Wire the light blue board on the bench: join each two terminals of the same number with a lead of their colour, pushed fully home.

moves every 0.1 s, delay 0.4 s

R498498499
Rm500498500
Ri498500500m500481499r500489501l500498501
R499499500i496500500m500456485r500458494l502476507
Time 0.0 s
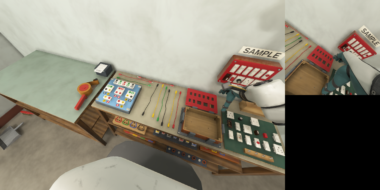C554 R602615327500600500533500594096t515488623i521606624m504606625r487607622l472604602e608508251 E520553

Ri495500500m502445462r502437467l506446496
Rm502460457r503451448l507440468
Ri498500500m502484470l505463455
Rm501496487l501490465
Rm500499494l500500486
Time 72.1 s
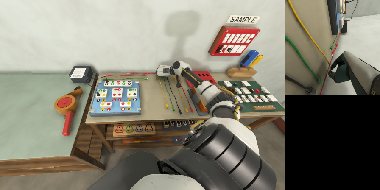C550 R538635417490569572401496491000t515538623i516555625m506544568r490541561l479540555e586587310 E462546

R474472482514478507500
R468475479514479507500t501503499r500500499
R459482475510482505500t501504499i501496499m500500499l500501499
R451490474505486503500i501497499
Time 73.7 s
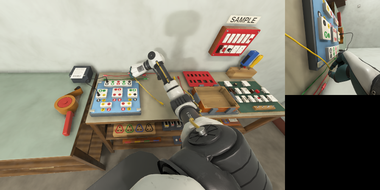C550 R488631401463579549419498442000t515538624i517555625m507544568r490541561l478540554e552602319 E462546

Ri500497499
Rt500503499
R500498499500500500500t501504499i501496499
hold
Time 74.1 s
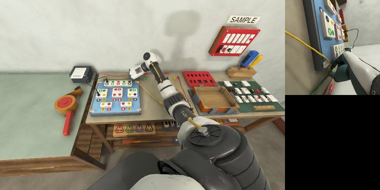C550 R488637402468583545418500443000t515538624i517555625m507544567r490542560l478541554e544603321 E462546

hold
R500498498
hold
Rt500502499i500498499m500500501r500499501
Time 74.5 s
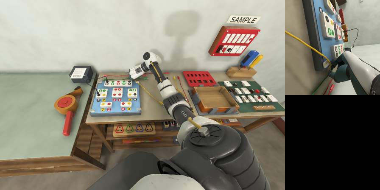C550 R488637402469584545417499444000t515538624i516555625m507544567r490542560l479540554e544602321 E462546

Rt500498500i499503500m500499503r500498503l500500502
Rt500495501i499506501m500500505r500499505
Rt500495501i499507501m500500505l501498503
Ri499506501m500499503r500500502l501498503
Ri499505501m500500502r500500502
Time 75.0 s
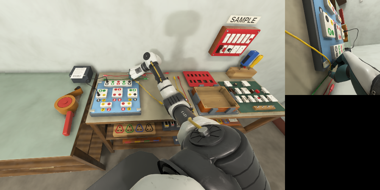C550 R488637402469584545418499443000t515538624i517555625m507544567r490542560l479540554e544602321 E462546

Ri499505501l500500501
Rl500501501
R498494499501500500500
R496489501
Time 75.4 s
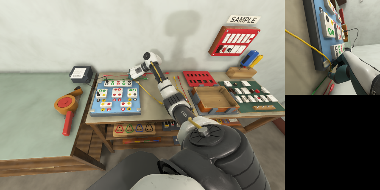C550 R488637402469584545418499443003t515533625i516559625m507543573r490540565l479538558e544602321 E462546

R494480504i500501500
R494475507i500498500
R496480506
R498490502
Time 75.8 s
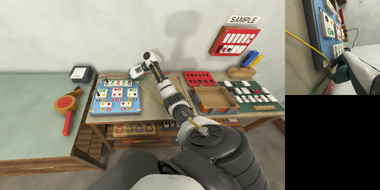C550 R488636402468583545418499443006t515532625i515563626m507543574r490540566l479539559e544602321 E462546

Ri500499499
hold
hold
hold
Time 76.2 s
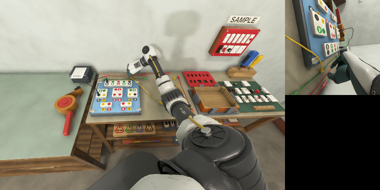C550 R486628405468583546418500443005t515532625i515562626m507543574r490540566l479539559e540599324 E462546

hold
R502504498497503504500
R504511498494506508500
R506514498493507510500
R505513498494506510500
R503511495496504506500
R501509493
